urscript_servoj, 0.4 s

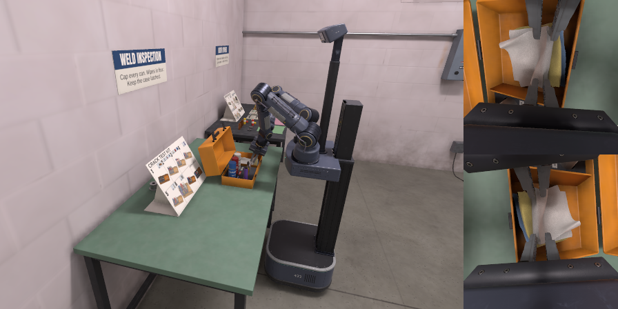R joints 33 61 41 130 -127 34 15, 387 -70 69, 30 38 -88, 95 1 32, 15. L joints -14 56 14 124 -113 33 39, 387 20 70, 33 -10 -94, -94 0 -33, 9. Torso joints 594. Base. Camera 129 1594 804, 23 -89 -40, -97 -26 2
servoj([0.5739, 1.0593, 0.7083, 2.2701, -2.2085, 0.6004, 0.2614]) # right
rq_move(219) # right
servoj([-0.2446, 0.9710, 0.2412, 2.1706, -1.9659, 0.5797, 0.6775]) # left
rq_move(233) # left
set_torso([0.594])
set_base([0.000, 0.000, 0.0000])

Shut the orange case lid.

servoj([0.5791, 1.0455, 0.7222, 2.2963, -2.2105, 0.6109, 0.2763]) # right
servoj([-0.2530, 0.9557, 0.2516, 2.1943, -1.9574, 0.5889, 0.6896]) # left
rq_move(219) # left
